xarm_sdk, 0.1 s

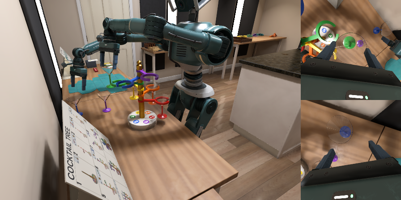R 667 -271 168, 23 13 -96, 50 -87 0, 100. L 497 -94 321, 22 13 -97, 50 -86 0, 85. Base. Camera 679 820 566, -38 -81 -46, -90 44 -2
right.set_servo_cartesian([667.1, -271.4, 167.5, -179.9, -15.4, 29.8])
right.set_gripper_position(772)
left.set_servo_cartesian([496.6, -93.7, 320.7, -179.9, -14.9, 30.2])
left.set_gripper_position(656)
base.move(0.0, 0.0, 0.0)

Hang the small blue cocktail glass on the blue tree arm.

right.set_servo_cartesian([666.6, -272.0, 167.8, -179.9, -15.4, 29.8])
left.set_servo_cartesian([496.1, -94.2, 321.3, -179.9, -14.9, 30.2])
left.set_gripper_position(619)
base.move(18.5, 27.1, 0.1)
